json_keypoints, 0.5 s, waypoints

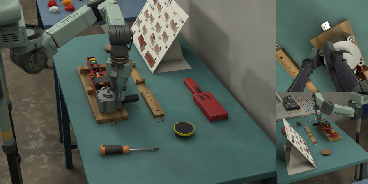R 524 -241 103, 0 0 -100, -87 50 0, 15. Base. Camera 178 -1494 974, 26 79 -55, 95 -30 3
{"arm": {"points": [523.8, -241.9, 222.9, 538.8, -250.1, 102.9, 508.7, -232.9, 103.0]}, "base": [0.0, 0.0, 0.000]}

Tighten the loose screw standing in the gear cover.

{"arm": {"points": [529.9, -240.7, 223.1, 544.4, -231.1, 103.1, 515.6, -250.5, 103.1]}, "base": [-0.1, 0.1, 0.000]}
